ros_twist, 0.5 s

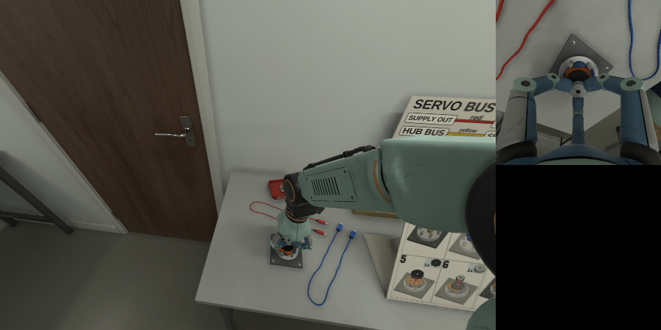R 361 135 57, 0 0 -100, -100 -9 0, 20, tips 0 -18 132, 16 9 131, -16 8 131. Base. Camera 61 221 625, 74 10 -66, 13 -99 0

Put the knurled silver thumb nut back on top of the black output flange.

twist: {linear: {x: 0.000, y: 0.000, z: -0.014}, angular: {x: 0.00, y: 0.00, z: 0.00}}
gripper: {position: 0.005}
thumb: {thumb_x: 0.000, thumb_y: 0.000, thumb_z: 0.000}
index: {index_x: 0.000, index_y: 0.000, index_z: 0.000}
middle: {middle_x: 0.000, middle_y: 0.000, middle_z: 0.000}
cmd_vel: {linear: {x: 0.000, y: 0.000}, angular: {z: 0.000}}
